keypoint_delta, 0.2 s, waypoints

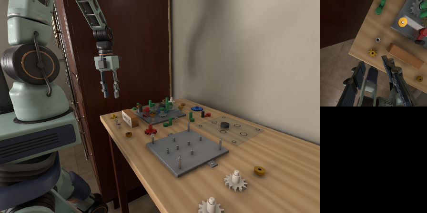R -257 196 813, 0 100 -1, 97 0 -26, 46. Base. Camera 332, -1 32 95, 100 4 0

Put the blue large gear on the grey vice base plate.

R519500503500500502500500500 B500500500
